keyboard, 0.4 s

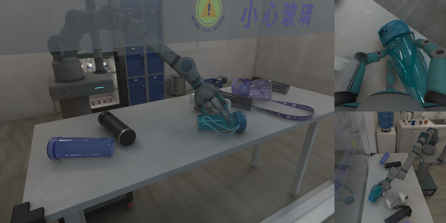R 241 395 815, 58 76 -29, -71 30 -63, 65, tips 0 -22 180, 71 41 180, -20 12 180. Camera 434, -1 40 92, 100 2 0

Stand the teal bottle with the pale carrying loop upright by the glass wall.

> a22 w4 q7 x15
